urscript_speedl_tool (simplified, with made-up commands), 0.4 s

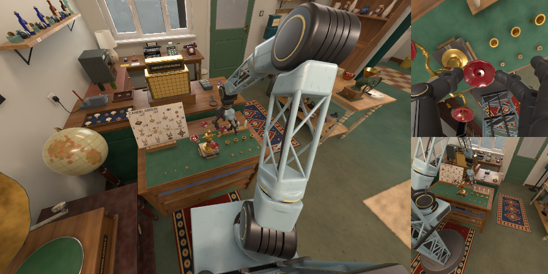R 123 675 673, 0 100 0, 98 0 -20, 52, tips 0 -39 176, 30 94 176, 0 36 178, -30 95 176. Base. Head -8 49. Camera 910, 0 75 66, 100 0 0

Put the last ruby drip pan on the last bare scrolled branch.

speedl(in_tool([0.000, 0.002, 0.023, 0.00, 0.00, 0.00]), a=5)
rq_move(194)
set_thumb([0.000, 0.000, 0.000])
set_index([0.000, 0.000, 0.000])
set_middle([0.000, 0.000, 0.000])
set_ring([0.000, 0.000, 0.000])
set_base([0.000, 0.000, 0.000])
set_head([0.00, 0.00])
